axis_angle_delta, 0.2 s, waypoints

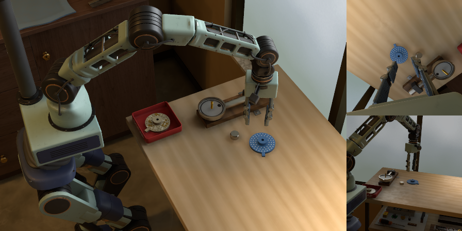R 579 -218 918, 0 1 -100, -90 44 0, 48. Camera -55 -1313 2273, 21 65 -73, 94 -34 -4

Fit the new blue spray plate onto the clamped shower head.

position: 2.0 -1.3 -1.5; rotation: -0.17 -0.10 0.98 3.6
